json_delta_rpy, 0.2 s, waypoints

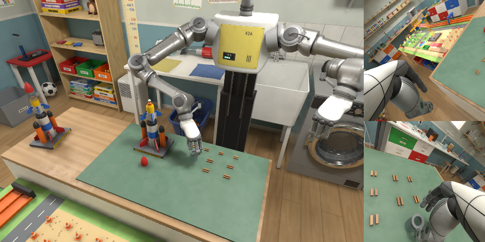R 578 -70 83, 0 0 -100, 70 71 0, 47, tips 13 19 134, 25 83 136, 6 82 135, -11 44 71. L 610 372 325, -1 0 -100, -91 43 1, 13, tips 15 -30 134, 16 -71 135, 7 -47 80, -11 -44 71. Base. Camera 1328 197 830, -74 -32 -59, -39 92 -1

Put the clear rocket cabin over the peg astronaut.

{"right": {"position": {"x": -0.9, "y": -0.6, "z": -15.5}, "rotation": {"roll": -0.1, "pitch": 0.1, "yaw": -0.5}, "thumb": {"thumb_x": -0.1, "thumb_y": 0.2, "thumb_z": 0.0}, "index": {"index_x": -0.1, "index_y": 0.7, "index_z": 0.0}, "middle": {"middle_x": 0.0, "middle_y": -0.7, "middle_z": 0.0}, "ring": {"ring_x": 0.0, "ring_y": 0.0, "ring_z": 0.1}}, "left": {"position": {"x": 0.0, "y": 0.1, "z": 0.0}, "thumb": {"thumb_x": -0.2, "thumb_y": -0.1, "thumb_z": -0.1}, "index": {"index_x": 0.1, "index_y": -0.3, "index_z": -0.4}, "middle": {"middle_x": -0.1, "middle_y": 0.3, "middle_z": -0.2}, "ring": {"ring_x": 0.0, "ring_y": -0.1, "ring_z": -0.6}}, "base": {"forward": 0.1, "left": 0.0, "turn_left": 0.0}}
